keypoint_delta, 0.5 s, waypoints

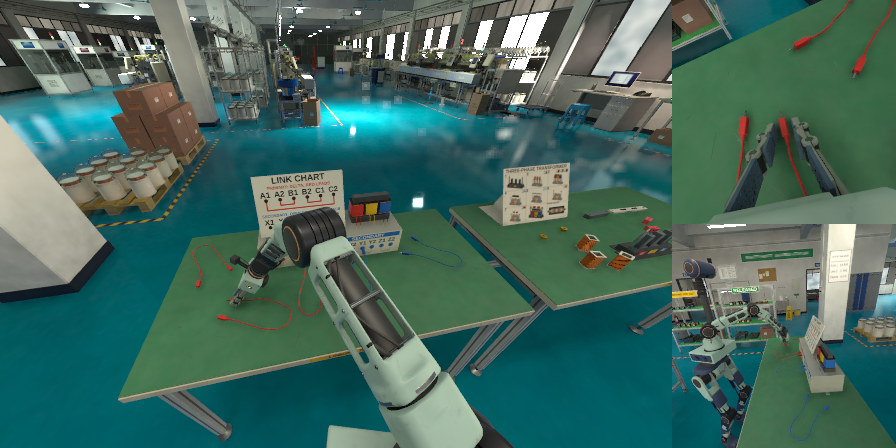R -370 727 493, -59 81 -1, -1 0 100, 28. Base. Camera 752, 0 61 79, 100 0 0

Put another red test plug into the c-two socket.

R500505500500500527500500472 B500500500
